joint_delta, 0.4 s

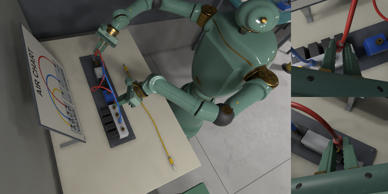R joints 98 46 -85 78 -118 54 -19, 731 -265 136, 68 27 -68, 55 -80 24, 14. L joints 101 17 -90 72 -142 65 14, 735 50 137, 70 -18 -69, -46 -86 -24, 14. Torso joints 253. Base. Camera 899 412 875, -35 -40 -85, -90 41 18

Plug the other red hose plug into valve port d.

R447475584365739512267486 L434535593462642382416486 B500500500
